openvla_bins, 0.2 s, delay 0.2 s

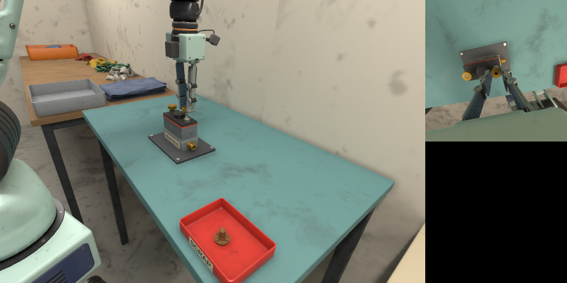R -74 -110 657, -3 88 48, 65 38 -66, 26. Base. Camera 1220, 3 -88 -47

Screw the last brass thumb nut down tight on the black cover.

128 134 131 128 128 128 38 128 128 128
